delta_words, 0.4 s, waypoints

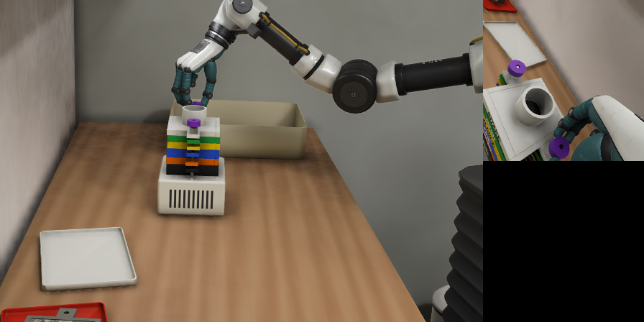R -81 414 1737, 0 100 1, -84 0 -55, 24, tips 15 28 124, 24 66 126, 6 66 125, -9 40 66, -21 39 59. Base. Camera 623, 1 30 95, 100 -5 0

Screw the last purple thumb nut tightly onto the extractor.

R right 1 near 2 cw 36 close 18t502514496i499491497m500493497r500501498l500500498 B500500500
